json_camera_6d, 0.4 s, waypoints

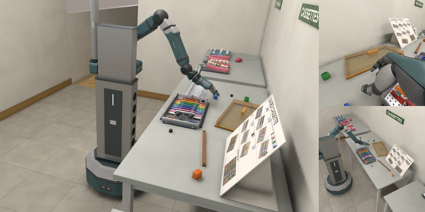R 351 -82 1674, 68 59 44, 28 36 -89, 31, tips 15 15 124, 15 78 126, 7 43 74. Base. Camera 656, 7 -91 -41
{"arm": {"position": [0.351, -0.082, 1.674], "rotation": [0.684, -0.726, -0.079, 0.275, 0.357, -0.893], "gripper": 0.031, "thumb": [0.015, 0.015, 0.124], "index": [0.015, 0.078, 0.126], "middle": [0.007, 0.043, 0.074]}, "base": [0.000, 0.000, 0.000]}

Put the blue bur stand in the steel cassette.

{"arm": {"position": [0.351, -0.082, 1.674], "rotation": [0.684, -0.725, -0.079, 0.276, 0.358, -0.892], "gripper": 0.031, "thumb": [0.015, 0.015, 0.124], "index": [0.015, 0.078, 0.126], "middle": [0.007, 0.043, 0.074]}, "base": [0.117, -0.007, -0.120]}
